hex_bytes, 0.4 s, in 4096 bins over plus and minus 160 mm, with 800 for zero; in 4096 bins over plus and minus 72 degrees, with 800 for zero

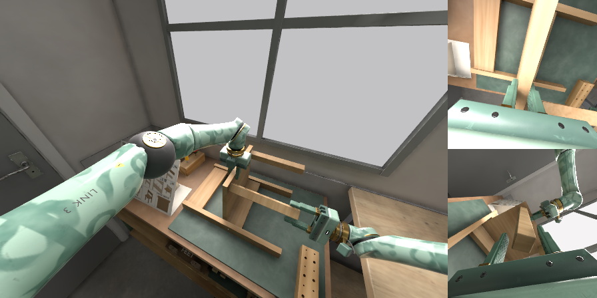R 228 475 282, -89 0 46, 11 -97 20, 60. L 43 459 439, -1 100 0, 89 0 -46, 20. Base. Head 3 36. Camera 734, 0 59 80, 100 0 0

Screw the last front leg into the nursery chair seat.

8038028087F5804AD6DF9800800800800800800FFF800800800800800
